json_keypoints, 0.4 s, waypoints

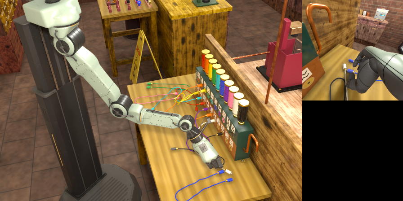R 764 221 61, 22 37 -90, 83 -56 -2, 13, tips 22 34 129, 23 79 130, 8 53 90, -14 48 80. Base. Camera 1251 -811 1331, -52 60 -61, 78 62 -6
{"arm": {"points": [737.2, 176.5, 169.4, 750.2, 230.1, 61.6, 777.4, 211.8, 60.8], "thumb": [22.2, 33.9, 128.8], "index": [23.3, 79.1, 130.4], "middle": [7.9, 52.5, 89.6], "ring": [-13.9, 48.1, 79.6]}, "base": [0.0, 0.0, 0.000]}

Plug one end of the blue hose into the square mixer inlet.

{"arm": {"points": [740.4, 169.5, 143.0, 753.6, 222.9, 35.0, 781.7, 205.6, 34.9], "thumb": [22.2, 33.7, 128.8], "index": [23.3, 79.6, 130.4], "middle": [7.7, 53.0, 89.5], "ring": [-13.9, 48.0, 79.6]}}
